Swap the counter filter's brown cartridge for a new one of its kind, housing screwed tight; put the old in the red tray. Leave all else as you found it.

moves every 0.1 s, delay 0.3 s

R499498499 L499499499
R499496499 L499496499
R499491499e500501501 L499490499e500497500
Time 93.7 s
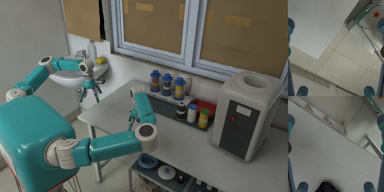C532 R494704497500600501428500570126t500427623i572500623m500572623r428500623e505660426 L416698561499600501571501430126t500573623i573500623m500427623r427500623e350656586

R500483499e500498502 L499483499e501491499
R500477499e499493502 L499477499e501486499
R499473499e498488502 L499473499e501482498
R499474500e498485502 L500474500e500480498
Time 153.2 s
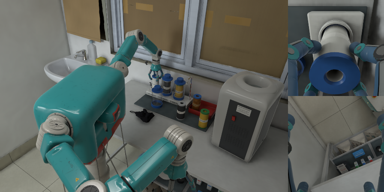C532 R527671380501600500532500595126t500427623i572500623m500572623r428500623e469640342 L522714654500600500480500598054t500533623i534500623m500466623r468500623e486618609

L500460478500485500500m500498500e474476494
L500470464500485500500
L500483454499485500500
L500495450499484500500
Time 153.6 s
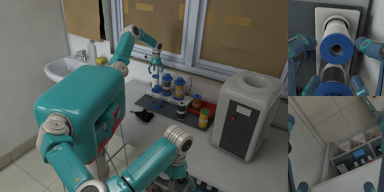C532 R527671380501600500532500595126t500427623i572500623m500572623r428500623e469640342 L522699652500600500470500595070t500542623i542500623m500458623r458500623e479609607

L501505449499484500500
L501510451499484500500
L501514458499484500500
L501517467499484500500e506499499
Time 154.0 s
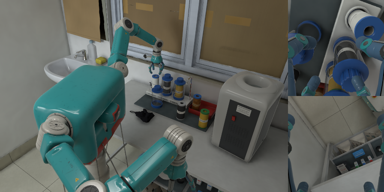C532 R527671380501600500532500595126t500427623i572500623m500572623r428500623e469640342 L523691634500600500449500586071t500542623i542500623m500458623r458500623e470599603

L500519478499485500500e509504502
L500517487499487500500e509505503
L499510494500492500500
hold
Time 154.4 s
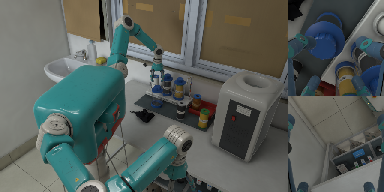C532 R527671380501600500532500595126t500427623i572500623m500572623r428500623e469640342 L523697616500600500431500572071t500542623i542500623m500458623r458500623e471596600

hold
hold
hold
L500506499t500499500i498500500m500502500r502500500
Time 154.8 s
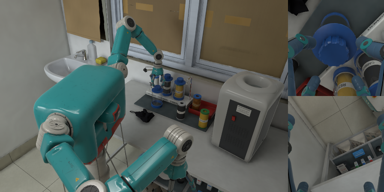C532 R527671380501600500532500595126t500427623i572500623m500572623r428500623e469640342 L523702612500600500422500563071t500542623i542500623m500458623r458500623e474597601

L501514498t500495500i495500500m500505500r505500500
L501517499
L500516500t500495500i495500500m500505500r505500500
L499514500t500493499i490500498m500511498r511500498
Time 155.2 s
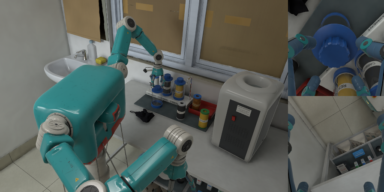C532 R527671380501600500532500595126t500427623i572500623m500572623r428500623e469640342 L524704612500600500422500563071t500542623i542500623m500458623r458500623e474598601

L499511500t500498500i498500500m500502500r502500500
hold
Li503500501
L499499500
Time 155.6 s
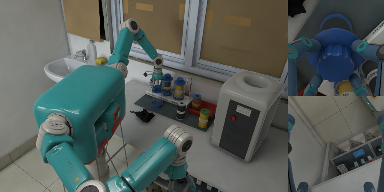C532 R527671380501600500532500595126t500427623i572500623m500572623r428500623e469640342 L524711612500600500422500563055t500535623i534500622m500466622r466500622e478601603

Lt500496500i496500500m500504500r505500500
Lr505500500
Lt500496500i495500500r505500500
Lt500496500i495500500m500504500r505500500
Lt500496500i495500500m500504500r505500500
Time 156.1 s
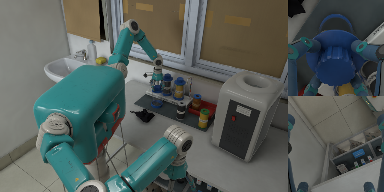C532 R527671380501600500532500595126t500427623i572500623m500572623r428500623e469640342 L524712612500600500422500563057t500535623i535500623m500465623r465500623e479602603

Lt500496500i495500500m500504500r505500500
Lt500498500i495500500m500499500r501500500
Lt500501500i494500500m500499500
hold
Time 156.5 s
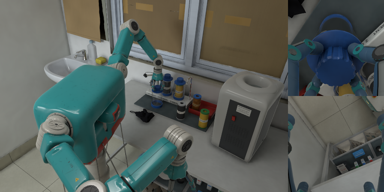C532 R527671380501600500532500595126t500427623i572500623m500572623r428500623e469640342 L524712611500600500422500563046t500529623i531500623m500470623r470500623e479602603

Li493500499
Li493500499
Li492500499
hold
hold
Li492500499r501500499
Li491500499
hold
Li491500499
Li490500498r501500500
hold
Li489500498
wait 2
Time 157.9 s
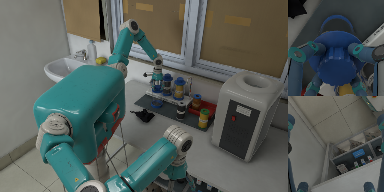C532 R527671380501600500532500595126t500427623i572500623m500572623r428500623e469640342 L523711611500600500422500563048t500530623i528500625m500469623r468500624e479602603

Lt500494498i487500495m500508498r510500497
Lt500483493i471500485m500524490r526500489
Lt500474487i460500473m500536480r539500479
Lt500474486i458500469m500538477r542500475
Li459500470
Li460500472
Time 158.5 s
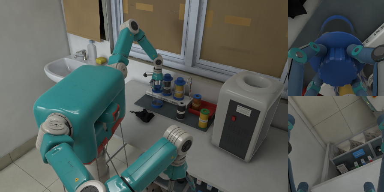C532 R527671380501600500532500595126t500427623i572500623m500572623r428500623e469640342 L523711611500600500422500563042t500527622i525500624m500472622r468500623e479602603

hold
hold
L500489501500494500500
L500476501500488500500
L500462501500486499500
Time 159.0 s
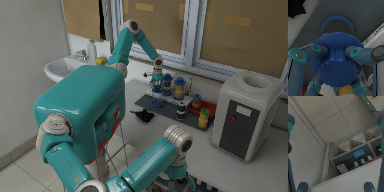C532 R527671380501600500532500595126t500427623i572500623m500572623r428500623e469640342 L524712611500600500422500563040t500526621i523500623m500472622r469500623e479602603

L499452500500487500500e478479488
L499446502500487500500e476479487
L499445505500486500500e477480487
L499446511500486500500e481483487
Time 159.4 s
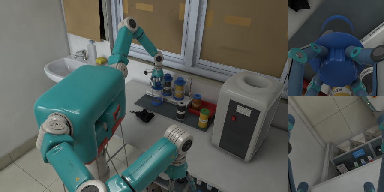C532 R527671380501600500532500595126t500427623i572500623m500572623r428500623e469640342 L524703612500600500414500552040t500526621i523500623m500472622r469500623e475597601

L499448516499486500500e485488489
L499452524499487500500e490493493
L499457531500487500500e495497497
L498466540500487500500
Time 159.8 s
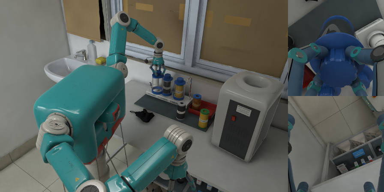C532 R527671380501600500532500595126t500427623i572500623m500572623r428500623e469640342 L524680614500600500406500533040t500526621i523500623m500472622r469500623e465589595

L497476546500486500500
L498489549500486500500t500476487i461499473m499537477r542499475
L498500548500487500500
L498508541501487500500
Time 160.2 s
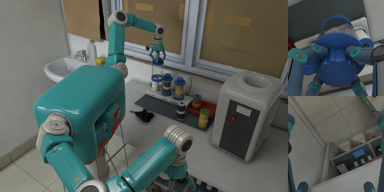C532 R527671380501600500532500595126t500427623i572500623m500572623r428500623e469640342 L523662627500600500401500514040t500526621i523500623m500472622r469500623e463587594

L498513532501486500500
L498515521501486500500i461499473m499537477r542499474
L499515513500487500500i461499474m499537477r542499475
L499508506500492500500i461499474m499537477r542499475
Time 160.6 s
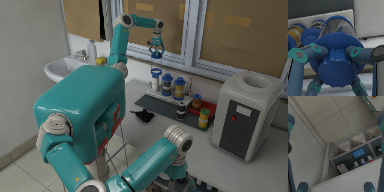C532 R527671380501600500532500595126t500427623i572500623m500572623r428500623e469640342 L522661647500600499400500493040t500526621i523500623m500472622r469500623e470594599

Li461499474m498537477r542499475
L499498499i461499473m498537476r542499474
Li461499473m498537476r542499474
L500501500i461499473m498537476r542499474
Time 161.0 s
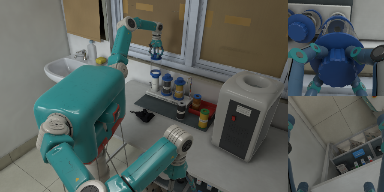C532 R527671380501600500532500595126t500427623i572500623m500572623r428500623e469640342 L522668653500600499403500476040t500526621i523500623m500472622r469500623e474598601

L499510500i461499474m498537477r542499475
L499521499i461499474m498537477r542499475
L499529500i461499474m498537477r542499475
L499533500i461499473m498537476r542499474
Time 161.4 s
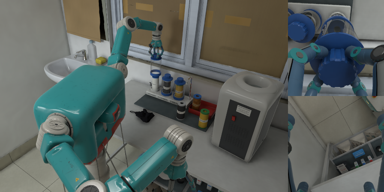C532 R527671380501600500532500595126t500427623i572500623m500572623r428500623e469640342 L522668653500600500403500476040t500526621i523500623m500472622r469500623e474598601

L500534500i461499473m498537476r542499474
L500532500i461499474m498537477r542499475
L499529500i461499474m498537477r542499475
L499525500i461498474m498537477r542498475
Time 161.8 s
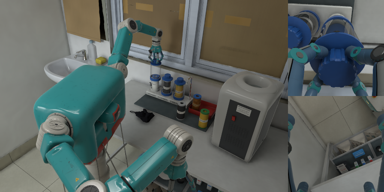C532 R527671380501600500532500595126t500427623i572500623m500572623r428500623e469640342 L522680653500600500403500476040t500526621i523500623m500472622r469500623e476601603

L499521500i461498473m498537476r542498474
L499517500i461498474m498537476r542498474
L500513500i461498474m498537476r542498474
L500509500i461498474m497537476r542498474
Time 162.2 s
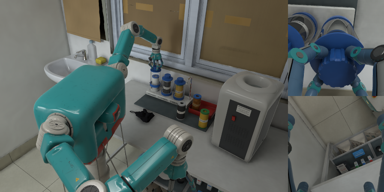C532 R527671380501600500532500595126t500427623i572500623m500572623r428500623e469640342 L522693653500600500403500476040t500526621i523500623m500472622r469500623e480606605

Li461498474m497537476r542498474
L499501500i461498474m497537476r541498475
Li461498474m497537476r541498475
Li461498474m497537476r541498475
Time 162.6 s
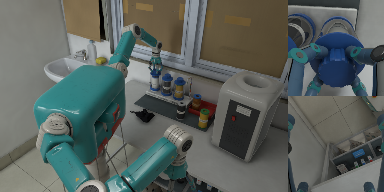C532 R527671380501600500532500595126t500427623i572500623m500572623r428500623e469640342 L522700653500600500403500476040t500526621i523500623m500472622r469500623e482609606

L499501500500504500500i461498474m497537476r541498475
L498501501501524500500i461498474m497537476r541498475
L498501501501546500500i461498474m497537476r541498475
L497502502501557500500i462498474m497537476r541498474e496504503
L498502502501560500500t500476488i462498475m497537476r541498475
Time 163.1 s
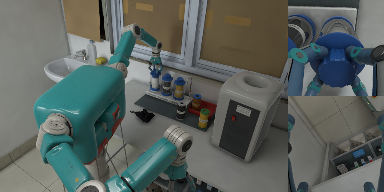C532 R527671380501600500532500595126t500427623i572500623m500572623r428500623e469640342 L522700653501600500402500482040t500526621i523500623m500472622r469500623e482609606

L498501503502560500500i462498475m497537476r541498475
L499501503502560500500i462498475m497537476r541498475
L499501503502560500500i462498475m497538476r541498474
L500501504501560499500i462498475m497538476r541498474
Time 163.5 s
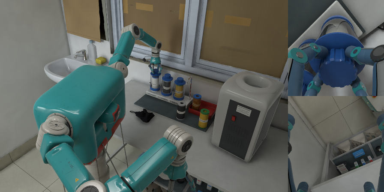C532 R527671380501600500532500595126t500427623i572500623m500572623r428500623e469640342 L521700653500600499420501560040t500526621i523500623m500472622r469500623e480610607

L500501503501560499500i462498476m497538476r541498475
L501501503501560499500i462498475m497538475r541498474
L502501503501560499500i462498476m497538476r541498475
L502501502501560499500i462498476m497538476r541498475e497505503
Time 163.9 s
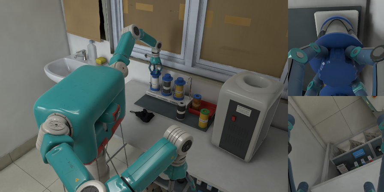C532 R527671380501600500532500595126t500427623i572500623m500572623r428500623e469640342 L521700654499600499495501600040t500526622i523500623m500472622r469500623e480611607

L502501502501560498500i462498476m497538476r541498475
L503501501501560498500i462498476m497538476r541498475
L503501501501560499500i462498476m497538476r541498475
L503501500500560499500i462498476m497538475r541498474
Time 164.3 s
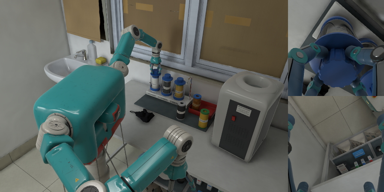C532 R527671380501600500532500595126t500427623i572500623m500572623r428500623e469640342 L521700655499600500574501567040t500526622i523500623m500472622r469500623e480612608

L503501499500560499500i462498476m497538475r541498474
L502501499500560499500i463498476m497538475r541498474
L502501498500560499500i463498477m497538476r541498475
L502500498500560500500i463498477m497538476r541498475
